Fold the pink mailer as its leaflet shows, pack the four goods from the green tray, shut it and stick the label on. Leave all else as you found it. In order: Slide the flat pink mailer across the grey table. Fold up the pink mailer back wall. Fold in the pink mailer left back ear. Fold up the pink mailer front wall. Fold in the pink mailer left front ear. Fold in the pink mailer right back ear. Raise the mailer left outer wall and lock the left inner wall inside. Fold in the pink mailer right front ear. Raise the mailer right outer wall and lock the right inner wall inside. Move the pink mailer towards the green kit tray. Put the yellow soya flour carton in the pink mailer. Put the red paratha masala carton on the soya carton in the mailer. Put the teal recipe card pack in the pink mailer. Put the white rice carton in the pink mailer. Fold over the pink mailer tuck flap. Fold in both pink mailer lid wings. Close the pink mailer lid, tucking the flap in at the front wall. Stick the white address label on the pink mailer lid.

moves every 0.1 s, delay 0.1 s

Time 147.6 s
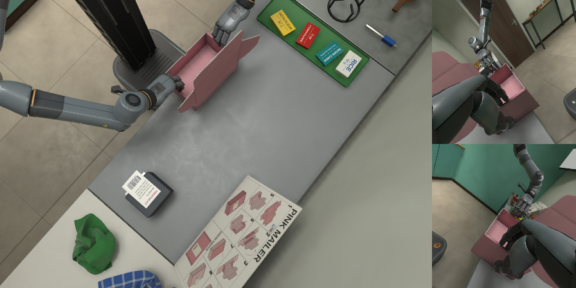C582 R457728326513598513567482572034t517522624i526572625m506571625r485572621e361646304 L505727378488598485567519572034t517478623i526428625m506428626r485428621e518648479

L501507499
Rm500503502 Lm500493502
R501505498m500503501 L501506499
R501504497 L501505498m500493501
R506503494 L505505495m500494501
R511503490500500501500 L510505491
R518503485 L517502486501499500500m500502499
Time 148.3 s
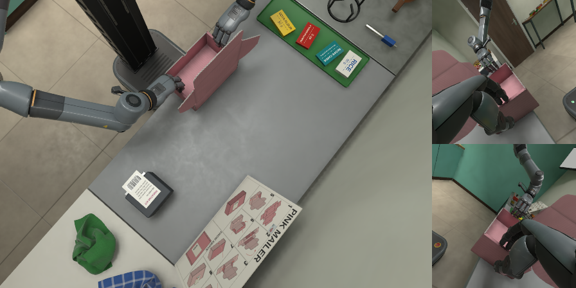C582 R457728325513598513567482572035t517522624i526572625m506573625r485572621e362646304 L505728378488598486567518572036t517478623i526428625m506423627r485428621e518648478

R523502481500499501500m500499500 L522501482i500501499m500505498
R526502479 L524501481500498500500m500505498
R527502478m500498500 L526501480m500504498
R527502477499499500500 L526501479m500503499
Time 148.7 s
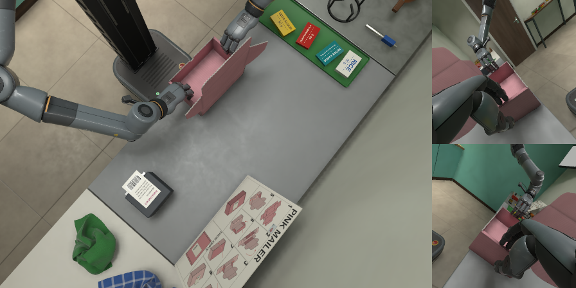C582 R466728317512598514566482573035t517522624i526572625m506574625r485572621e370650303 L514728370488598487566518573035t517478623i526428624m506426626r485428621e519651472

R527502477m500498499 L525501479501499499500m500503499e503503474
R527502477499499500500m500498499 L525501480501498499500e502502474
R527502477m500498499 L525502480e500503474
R527502477499499501500m500497499 L525502480500499500500m500503499e499504472
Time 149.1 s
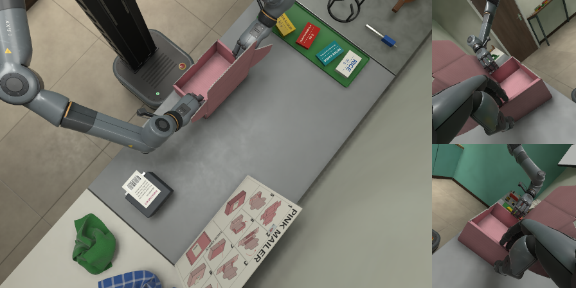C582 R478728308512598514565482574035t517522624i526572625m506574625r485572621e383653303 L524728361489599487564517574034t517479623i526428624m506427625r485428621e520654461

R527501477 L525501480500498500500i500500501e498504471
R528502476500499501500m500496499 L526501480m500503500e497502469
R527502477i500499499 L525501480m500504500
R523501480499500500500 L521502483500499499500
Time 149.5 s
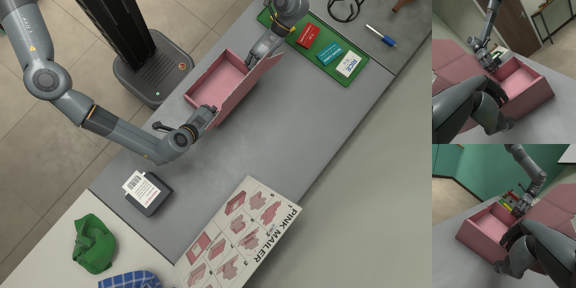C582 R489728298511598514563482575035t517522624i526572625m506574625r485572621e400656307 L535728353489598487563518576034t517479623i526428625m506427624r485428621e519655447

R517501484m500496500 L517502487
R509500491499500500500 L510502494
Ri500501501 Lm500504499
R500501499m500496499 L501502501
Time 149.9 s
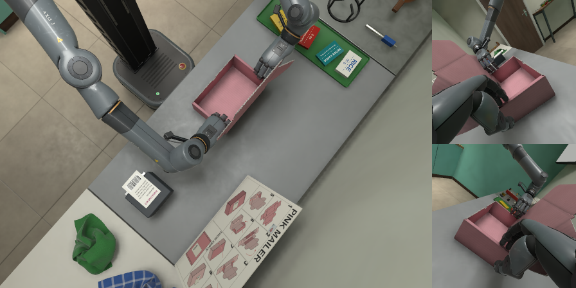C582 R497728292512598514563482576034t517522624i526571624m506573625r485572621e416657315 L542728347489598486563518576034t517479623i526428625m506427625r485428621e516655436

Li500499500
hold
R499500499 L500501501i500499499
R496495502m500496498 L497495504
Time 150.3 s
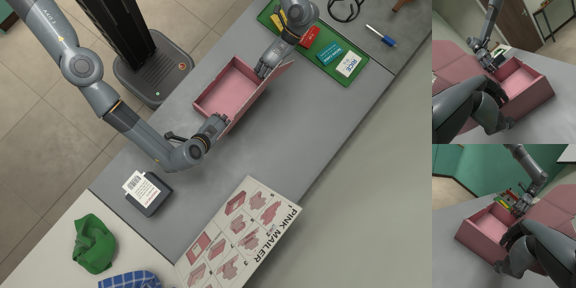C582 R497728292512598514563482576034t517522624i526572625m506573625r485572621e416657315 L542728346489598486563518576034t517479623i526428625m506428625r485428621e516655436

R490490505m500495498 L494490507501498500500t500502500i500498499m500502498r500498500
R475486508501502499500 L492487511502492499500i500498500
R463483508502504497500t500499500m500496498r500501500e437494476 L490489516503486498500t500503500i500497500m500501498r500497500
R461486506503507495500m500494498 L489490518504482498500t500503500i500497501m500503498r500496500
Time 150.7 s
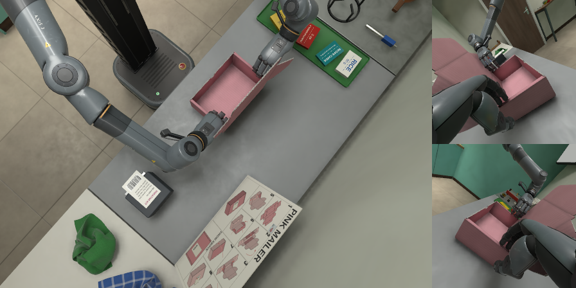C582 R494726293511598514563482576034t517522624i526572625m506573625r485572621e404655308 L540726348490599487561517577036t517479623i526427624m506426625r485427621e519654444

R466489503505510493500t500498500i500498499m500492497r500502500 L492491519504481498500t500504500i500497500m500507497r500495500e508478538
R471494500507512492500i500494499m500488497r500501500 L496494520504481498500t500504500i500499500m500512497e506477534
R475496497508514491500t500498500i499492498m500486496r500502500 L500495521504481498500t500505500i500499500r500496500
R475497496508515490500i499488498m500481495r500501500 L503496522504481498500m500522496r500497500
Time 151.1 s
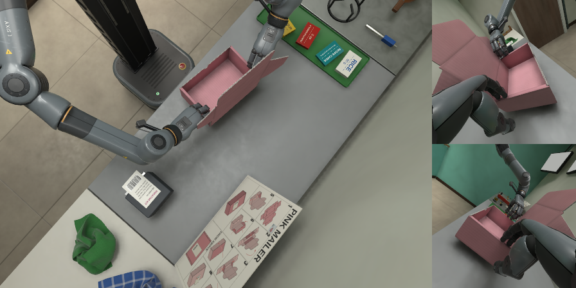C582 R480720298524595518570470565047t517520624i527583626m506585627r485574621e380655304 L534721355496599491539510592056t517483623i527417625m506405625r485422621e522646459

R475495496508516490500t500502500i500499500m500494497r500505500 L505498522503481499500t500505500i500497500r500495500
R474495495508516490500t501512498i500498500m500491497 L509500524503481499500t500504500i500498500
R474494493507517489500t502519496i500495499m500484498 L513502526504480499500t500506500i500496500m500531498r500495500
R478492498507516487500t502522494i499489498m500488499 L507501521502481500500t500504500m500515498
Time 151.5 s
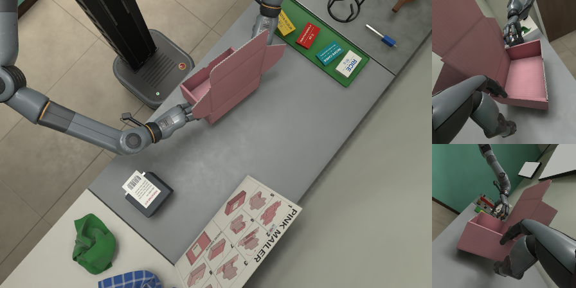C582 R472718298541589522576454545045t517522623i526573624m506596625r485578621e362659308 L534720362499600495516505599058t517488624i527417625m506410624r484417621e522640469

R482492502506515487500t501515495m500493499r500498500 L503500518502482500500t500502500i500498500m500495502r500498500
R484490502504514487500t500501500i500498500m500494500r500498500 L503500517502483500500t500504500i500496500m500488502r500496500
R485488502503514486500t499485504i501507501m500494500 L504501516501484500500t500501500i500499500m500490502r500499500
R485487502502514486500t498473506i501515502m500497501r500502500 L507503517501483501500t500505500i500495500m500490501r500495500
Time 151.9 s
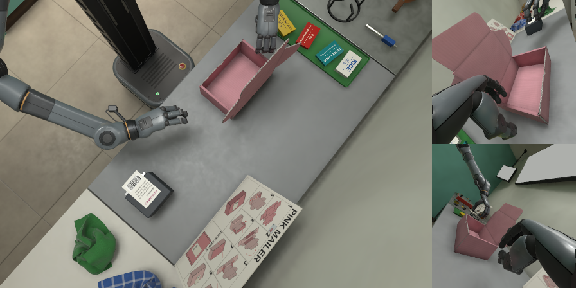C582 R464715298558579518575439527014t518542618i525563623m506583624r485578621e345664318 L537720370500600498493502600057t517492624i527415625m506422623r484414621e520640477

R486487502502514486500t499481504i501510502m500494501r500498500 L509504519501483501500t500502500i500499500m500496500r500499500
R486487502502514486500t499484501i501510501m500501500r500503500 L512505520501483500500t500505500i500495500m500494500r500495500e494503513
R486487501501514486500t500496500i500502500m500498500r500499500 L514507520500483500500t500502500i500498500m500497500r500498500
R486487501501514486500t500493500i501505500m500505500r500505500 L516508520500482500500t500505500i500495500m500495500r500495500
